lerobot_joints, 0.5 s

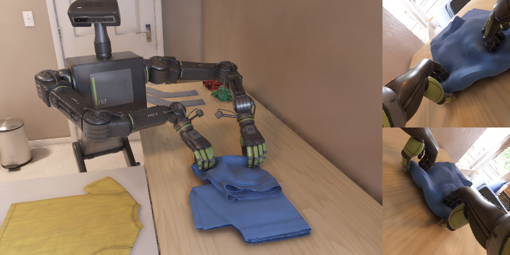R joints 75 -14 -94 82 27 -84 88, 447 219 802, 21 4 -98, 95 22 21, 43, tips 15 17 125, 21 74 125, 4 75 126, -13 72 122, -28 73 109. L joints 59 78 -71 103 71 -36 14, 504 374 800, 13 -4 -99, -95 28 -14, 46, tips 14 -12 124, 21 -74 126, 4 -70 125, -12 -71 122, -28 -73 109. Torso joints 309. Base. Camera 1350 -303 1423, -81 42 -41, 47 88 -2
{"right_j1.pos": 75.2, "right_j2.pos": -14.5, "right_j3.pos": -94.4, "right_j4.pos": 82.4, "right_j5.pos": 26.7, "right_j6.pos": -84.5, "right_j7.pos": 88.2, "right_grip.pos": 45, "right_thumb_x.pos": 14.7, "right_thumb_y.pos": 16.6, "right_thumb_z.pos": 124.5, "right_index_x.pos": 21.0, "right_index_y.pos": 74.2, "right_index_z.pos": 125.5, "right_middle_x.pos": 3.5, "right_middle_y.pos": 74.7, "right_middle_z.pos": 125.5, "right_ring_x.pos": -12.5, "right_ring_y.pos": 72.4, "right_ring_z.pos": 121.8, "right_little_x.pos": -27.7, "right_little_y.pos": 72.5, "right_little_z.pos": 109.2, "left_j1.pos": 58.9, "left_j2.pos": 78.4, "left_j3.pos": -70.8, "left_j4.pos": 103.5, "left_j5.pos": 71.1, "left_j6.pos": -36.4, "left_j7.pos": 14.4, "left_grip.pos": 48, "left_thumb_x.pos": 14.3, "left_thumb_y.pos": -11.5, "left_thumb_z.pos": 124.4, "left_index_x.pos": 21.0, "left_index_y.pos": -74.1, "left_index_z.pos": 125.6, "left_middle_x.pos": 4.0, "left_middle_y.pos": -70.4, "left_middle_z.pos": 125.4, "left_ring_x.pos": -12.4, "left_ring_y.pos": -71.2, "left_ring_z.pos": 121.8, "left_little_x.pos": -27.5, "left_little_y.pos": -72.9, "left_little_z.pos": 109.1, "t1.pos": 309.1, "forward.pos": 0.0, "left.pos": 0.0, "turn_left.pos": 0.0}

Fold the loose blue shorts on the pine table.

{"right_j1.pos": 74.8, "right_j2.pos": -14.4, "right_j3.pos": -96.2, "right_j4.pos": 82.3, "right_j5.pos": 22.9, "right_j6.pos": -83.4, "right_j7.pos": 90.1, "right_grip.pos": 27, "right_thumb_x.pos": 14.7, "right_thumb_y.pos": 25.6, "right_thumb_z.pos": 124.6, "right_index_x.pos": 20.8, "right_index_y.pos": 64.2, "right_index_z.pos": 125.6, "right_middle_x.pos": 4.1, "right_middle_y.pos": 65.4, "right_middle_z.pos": 125.3, "right_ring_x.pos": -12.6, "right_ring_y.pos": 61.9, "right_ring_z.pos": 121.8, "right_little_x.pos": -27.8, "right_little_y.pos": 62.8, "right_little_z.pos": 109.2, "left_j1.pos": 56.8, "left_j2.pos": 79.0, "left_j3.pos": -71.1, "left_j4.pos": 103.8, "left_j5.pos": 67.7, "left_j6.pos": -30.1, "left_j7.pos": 16.9, "left_grip.pos": 29, "left_thumb_x.pos": 15.3, "left_thumb_y.pos": -19.4, "left_thumb_z.pos": 124.3, "left_index_x.pos": 21.0, "left_index_y.pos": -62.5, "left_index_z.pos": 125.8, "left_middle_x.pos": 4.0, "left_middle_y.pos": -59.7, "left_middle_z.pos": 125.6, "left_ring_x.pos": -12.4, "left_ring_y.pos": -61.5, "left_ring_z.pos": 121.8, "left_little_x.pos": -27.6, "left_little_y.pos": -63.2, "left_little_z.pos": 109.2, "t1.pos": 308.8, "forward.pos": -0.1, "left.pos": -0.2, "turn_left.pos": 0.0}
